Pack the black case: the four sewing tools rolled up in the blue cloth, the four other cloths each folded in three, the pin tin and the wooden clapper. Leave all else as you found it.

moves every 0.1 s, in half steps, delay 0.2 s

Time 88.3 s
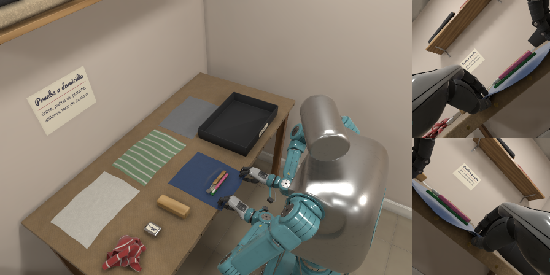C542 R528797499437564543447423537007t515535624i521557625m504557625e605760530 L501797460437564544553576463007t516465624i521443626m504443626e506765371

Ri500496500 L501498498t499498501m500505500
Rt500502501i500496500m500496500 Lt500498501i500503501m500505500
Rt500504500i500495500m500495500 L500500500t500496500i500505499m500506500
Rt500505500m500495500 Lt500494500i500506499
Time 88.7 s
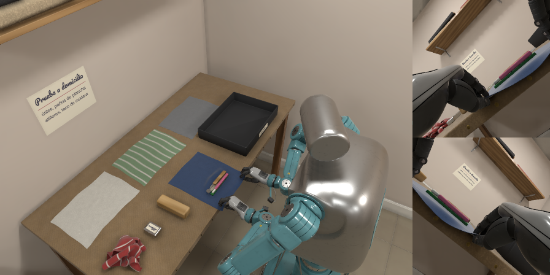C542 R529797499437564543447423537000t515539624i521553625m504553625e605760530 L502797460437564544553576463000t515462624i521447626m504448625e506765371

Rt500507500i500494499m500495500 Lt500493499
Rt500505499i500497499m500498499 Lt501494498
Rt501510496i499492497m500496497 Lt501488496i499508497m501505497
Rt501516494i498489496m500494497 Lt502483494i498511496m501506497
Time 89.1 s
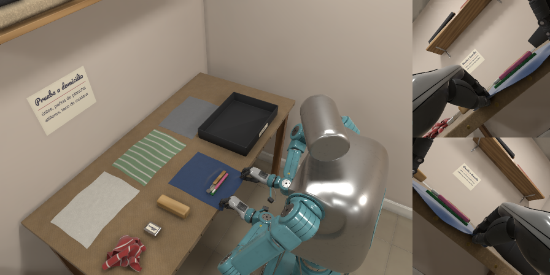C542 R529797499437564543447423537000t515539626i522551626m504550627e605760530 L502797460437564544553576463000t515461626i522449626m504451626e506765371

Rt501519493i498489495m501494497 Lt502482494m501506497
hold
hold
Li499511496m500506497
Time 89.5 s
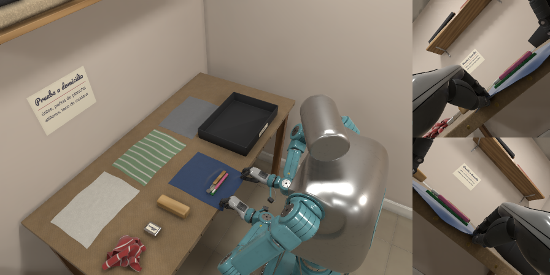C542 R529797499437564543447423536000t515539625i521550626m504548625e605760530 L502797460437564544553577463000t514461625i521450626m504452626e506765371

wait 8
L500500500
R499496502499500497500 L499496502498500499500
R499490502496500495500 L497490501496500495500e489492502
R498486503496500492500 L494486501496500492500e486488503
